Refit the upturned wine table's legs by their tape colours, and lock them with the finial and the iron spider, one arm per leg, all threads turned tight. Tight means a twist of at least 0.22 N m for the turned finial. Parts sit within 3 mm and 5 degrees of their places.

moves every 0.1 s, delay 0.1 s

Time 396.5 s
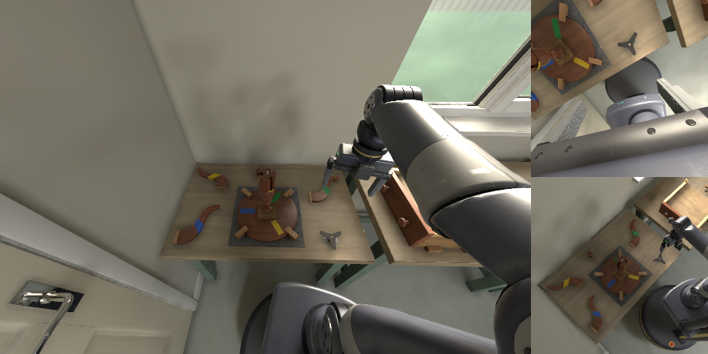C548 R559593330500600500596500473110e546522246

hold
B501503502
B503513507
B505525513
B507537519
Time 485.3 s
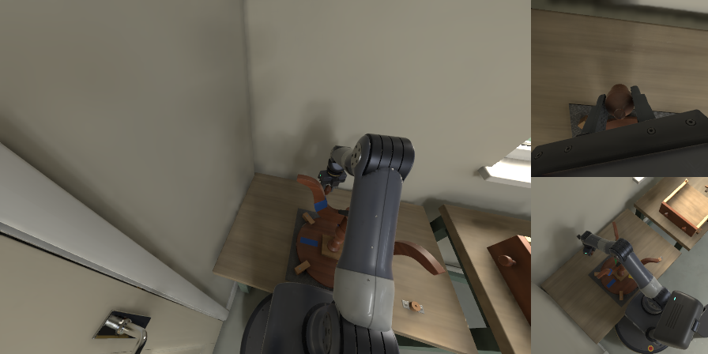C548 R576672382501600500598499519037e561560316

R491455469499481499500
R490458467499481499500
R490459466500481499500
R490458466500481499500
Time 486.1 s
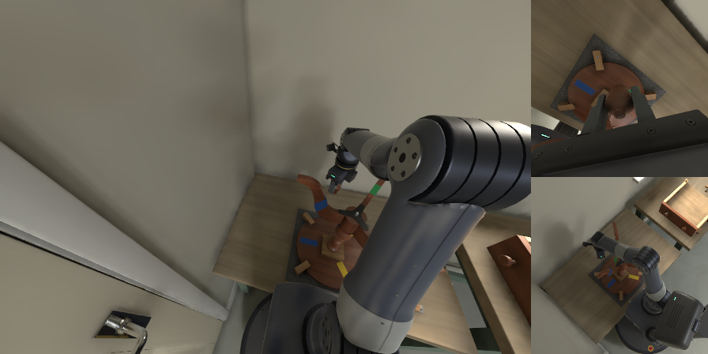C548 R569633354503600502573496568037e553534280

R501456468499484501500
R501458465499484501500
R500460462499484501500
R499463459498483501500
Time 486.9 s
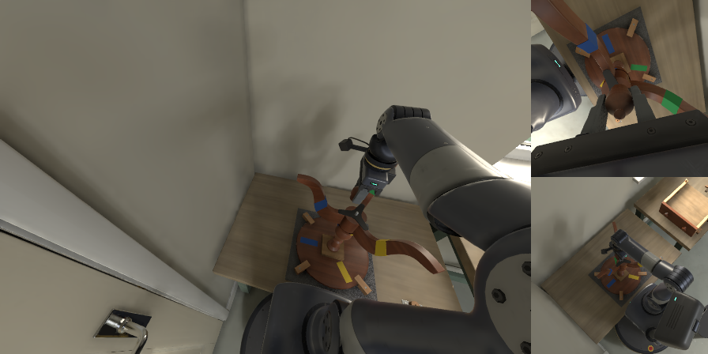C548 R569608326500600500534500594037e547526248

R500520495
R500512500
hold
R501500500
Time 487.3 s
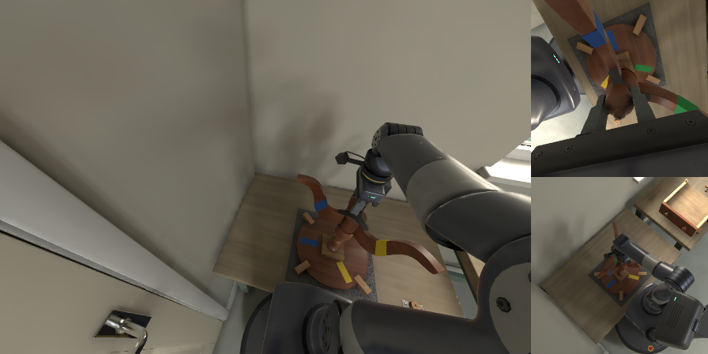C548 R568615323501600500533500594037e546527246

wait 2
R500500499
R501500499
R503500499
R505501498
R506501498
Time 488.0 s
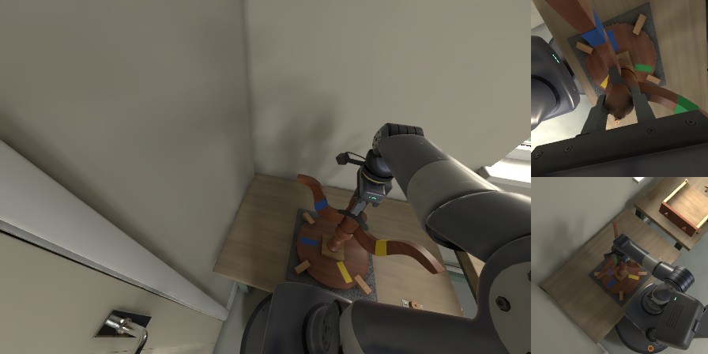C548 R568615323501600500533500594037e546527246

R505501498
R505501498
R505502498
R504502499
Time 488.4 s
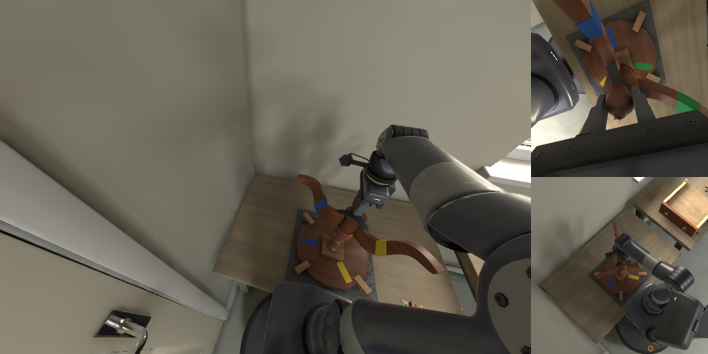C548 R571616322500600500533500594037e546527246

R503501499
R503501499500499500500
R503501499
R503501499
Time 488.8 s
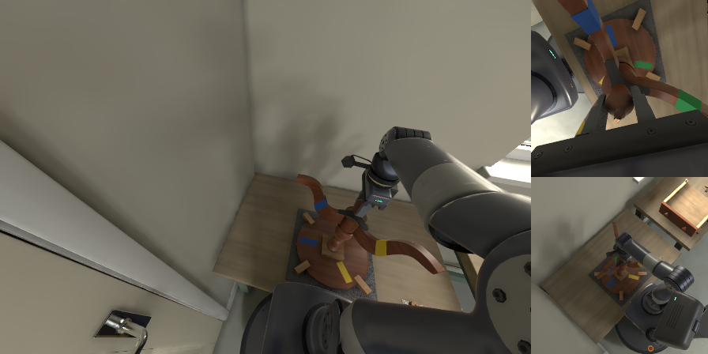C548 R572617322500600500532500595037e546527247

R502502499
R501503499
R500504500
R500504500
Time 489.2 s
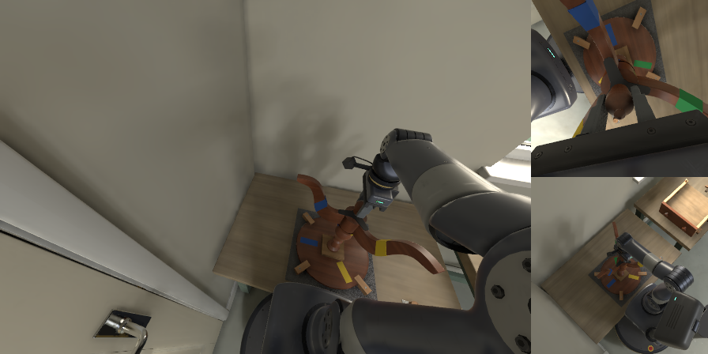C548 R573618321500600500532500595037e546527247

R500504500
R501504499
R501505499
R500505500
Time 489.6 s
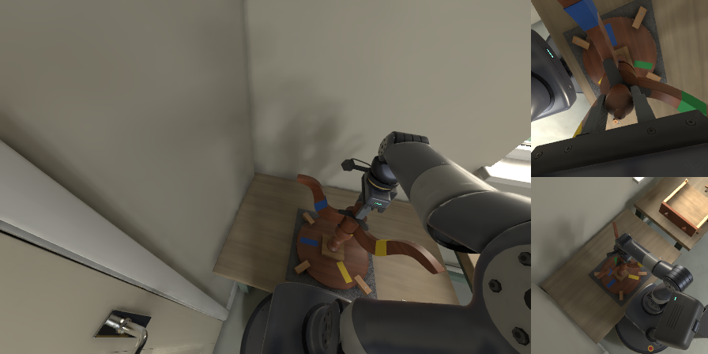C548 R573620321500600500532500595037e546527248

R500503499
R501500499
hold
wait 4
R501500499500508500500
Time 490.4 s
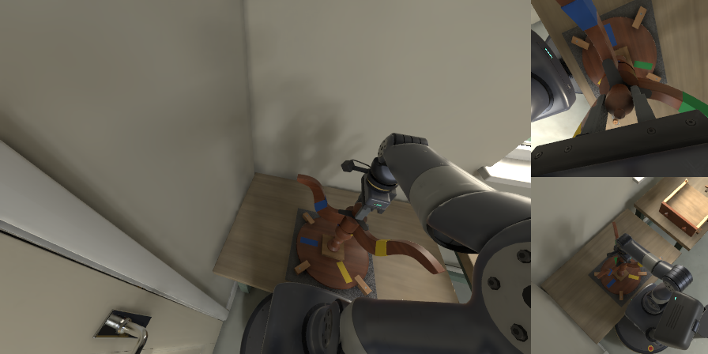C548 R573620321500600500532500595037e546527248

R501501499500518500500
R501501499500533500500
R501501499500546500500
R501501499500551500500
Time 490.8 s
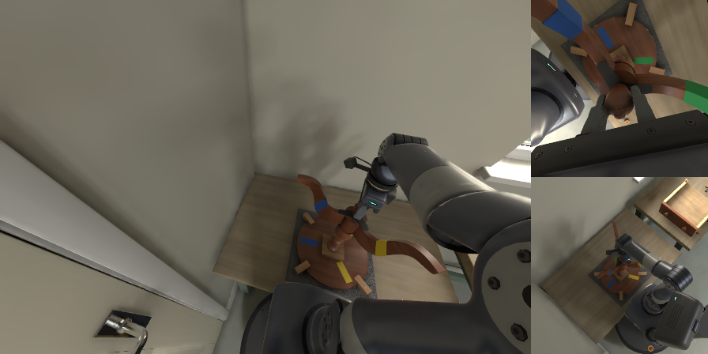C548 R573620322500600500564500577037e546527248

R501501499500552500500
R501501499500553500500
R500501499500553500500
R500500499500554500500
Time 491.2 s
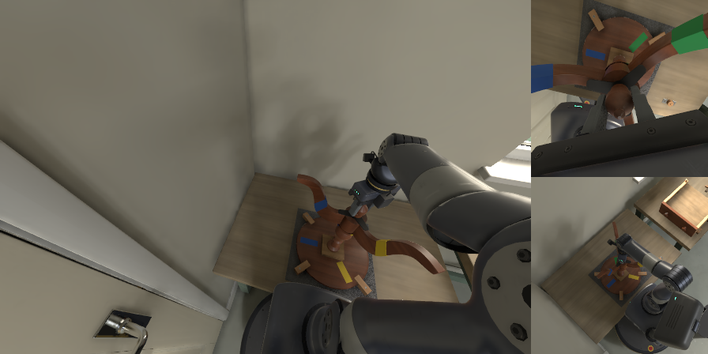C548 R573620322500600500600500509037e546527248

R500500499500553500500
R500500499500553500500
R500500499499552500500
R500500499499552500500
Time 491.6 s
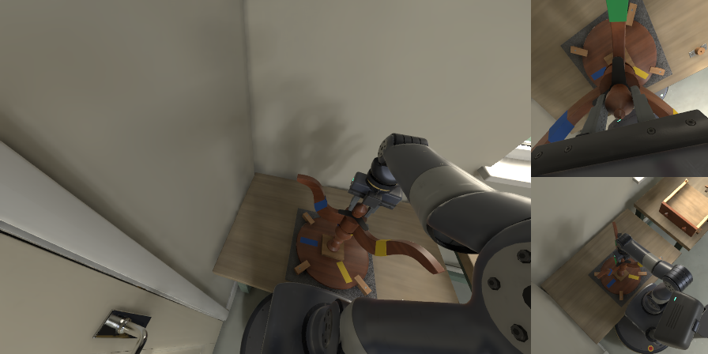C548 R573620322500600500575500434037e546527248

R500500499500552500500
R500500499500553500500
R500500499500553500500
R500500499500553500500
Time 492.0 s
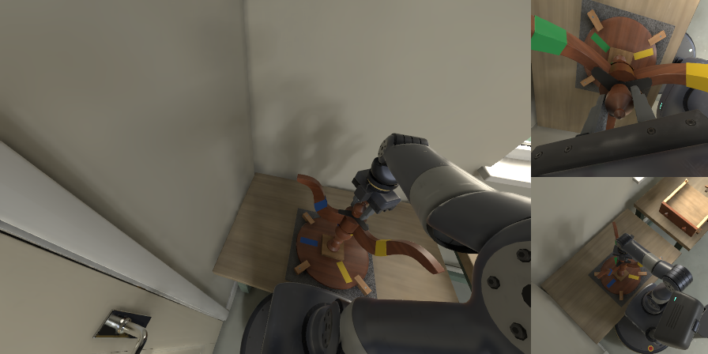C548 R573620321500600500506500400037e546527248

R500500499500552500500
R500500499499553500500
R500500499499553500500
R500500499500553499500
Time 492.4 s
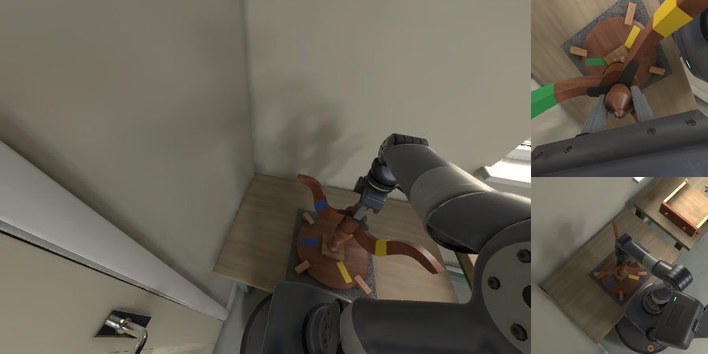C548 R573620321500600500433500425037e546527248

R500500499500553500500
R500500499500553500500
R500500499500548500510
R500500499500530500508
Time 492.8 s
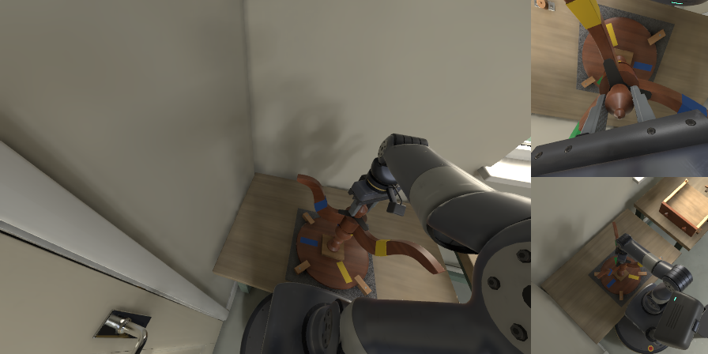C548 R573620321500600500400500495037e546527248

R500500500500507500500
R501499500500478500500
R501500500500456500500
R500500500500448500500
